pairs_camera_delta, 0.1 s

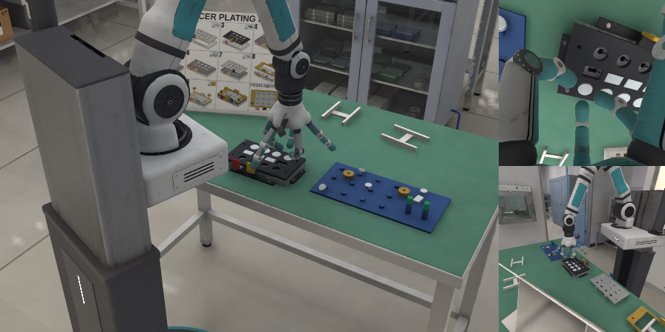R 99 -35 1589, 1 83 56, -36 -52 78, 30, tips 0 -23 133, 108 -35 133, 13 18 133, -13 19 133, -108 -35 134. Base. Camera 919, -1 -83 -56

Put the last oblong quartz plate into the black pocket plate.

position x=+25 y=+3 z=-12 rotation rx=+0.2 ry=+17.5 rz=+12.6 grip=+1 thumb thumb_x=+0 thumb_y=+0 thumb_z=+0 index index_x=+5 index_y=-1 index_z=-3 middle middle_x=+0 middle_y=+0 middle_z=+0 ring ring_x=+0 ring_y=+0 ring_z=+0 little little_x=-4 little_y=-2 little_z=-4 | base forward=+0 left=+0 turn_left=+0.0
